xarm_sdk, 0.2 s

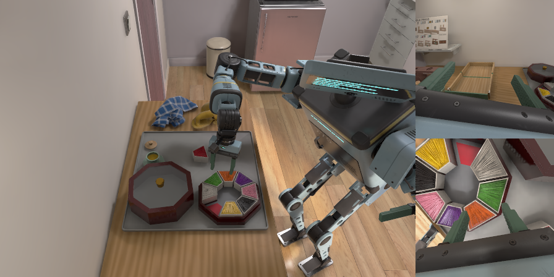R 543 -110 93, 16 16 -97, 70 -71 0, 64. L 430 453 387, 97 -25 -7, -26 -92 -30, 110. Base. Camera 954 577 970, -34 -66 -67, -89 45 0
right.set_servo_cartesian([543.3, -110.1, 93.1, 179.7, -13.1, 44.7])
right.set_gripper_position(491)
left.set_servo_cartesian([429.8, 453.2, 387.2, -103.1, -72.2, -91.9])
left.set_gripper_position(850)
base.move(0.0, 0.0, 0.0)

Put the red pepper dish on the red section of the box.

right.set_servo_cartesian([546.9, -159.8, 91.1, 180.1, -17.2, 53.1])
left.set_servo_cartesian([429.8, 452.9, 387.6, -103.2, -72.2, -91.8])
base.move(-0.2, -0.1, 0.0)
